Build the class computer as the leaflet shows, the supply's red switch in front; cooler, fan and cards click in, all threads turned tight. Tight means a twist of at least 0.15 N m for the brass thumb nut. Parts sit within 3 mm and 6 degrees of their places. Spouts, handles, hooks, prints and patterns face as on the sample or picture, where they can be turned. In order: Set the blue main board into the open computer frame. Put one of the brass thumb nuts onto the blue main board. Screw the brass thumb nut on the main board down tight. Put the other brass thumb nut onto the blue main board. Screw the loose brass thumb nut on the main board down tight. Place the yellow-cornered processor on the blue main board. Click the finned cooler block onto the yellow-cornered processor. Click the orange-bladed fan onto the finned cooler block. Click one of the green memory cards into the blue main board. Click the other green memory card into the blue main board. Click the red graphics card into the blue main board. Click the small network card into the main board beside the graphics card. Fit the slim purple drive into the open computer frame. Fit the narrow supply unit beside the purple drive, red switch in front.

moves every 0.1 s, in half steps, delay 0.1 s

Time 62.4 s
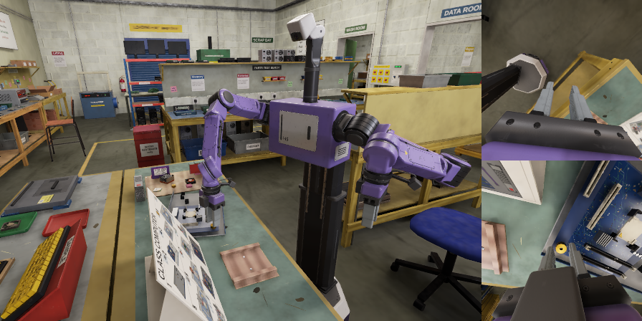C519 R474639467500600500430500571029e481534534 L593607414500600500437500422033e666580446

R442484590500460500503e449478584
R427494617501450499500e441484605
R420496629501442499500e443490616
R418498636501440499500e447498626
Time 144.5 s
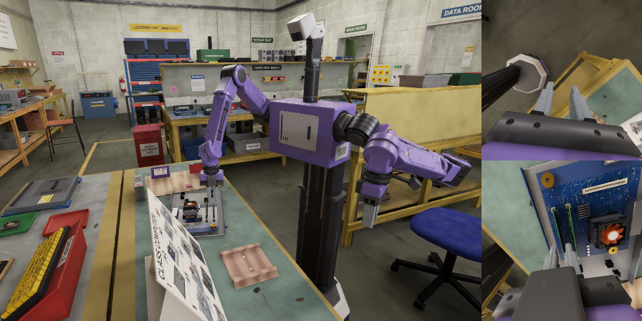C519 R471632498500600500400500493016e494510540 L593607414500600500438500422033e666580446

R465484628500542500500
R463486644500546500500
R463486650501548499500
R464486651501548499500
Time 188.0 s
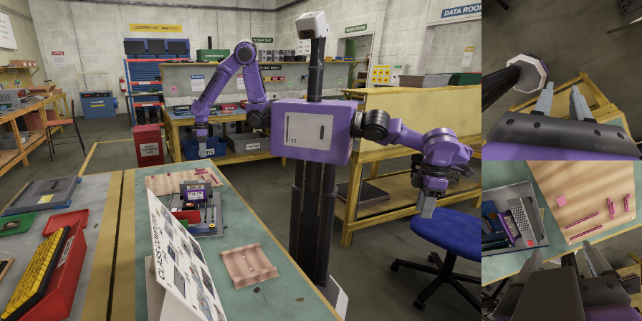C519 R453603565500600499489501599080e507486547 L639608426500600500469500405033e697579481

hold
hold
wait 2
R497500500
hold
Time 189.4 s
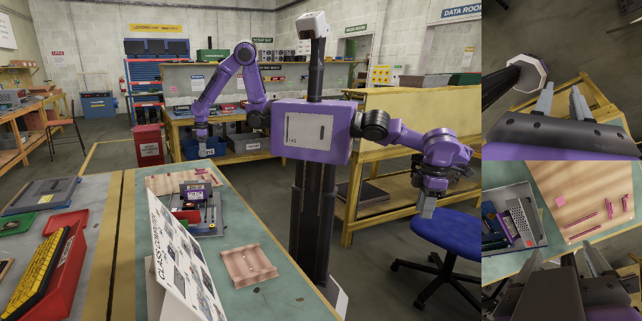C519 R453603565500600500489500599080e507486546 L639608426500600500469500405033e697580481

hold
hold
hold
hold
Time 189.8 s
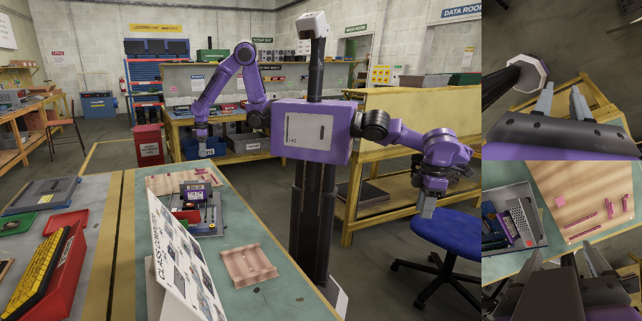C519 R453603565500600500489500599080e507486546 L639608426500600500469500405033e697580481

done
